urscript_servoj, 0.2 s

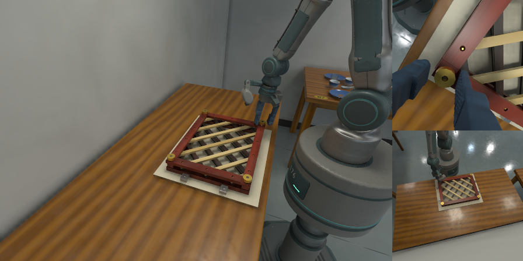R joints 49 15 144 11 18 35, 262 -242 78, 9 -1 -100, 99 -8 9, 41. Torso joints 202. Base. Camera 571 570 576, -3 -83 -56, -100 3 2
servoj([0.8538, 0.2614, 2.5071, 0.1994, 0.3105, 0.6100])
rq_move(139)
set_torso([0.202])
set_base([0.000, 0.000, 0.0000])

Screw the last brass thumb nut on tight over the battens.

servoj([0.8560, 0.2636, 2.5037, 0.2470, 0.3542, 0.0676])
set_base([0.000, 0.000, 0.0001])
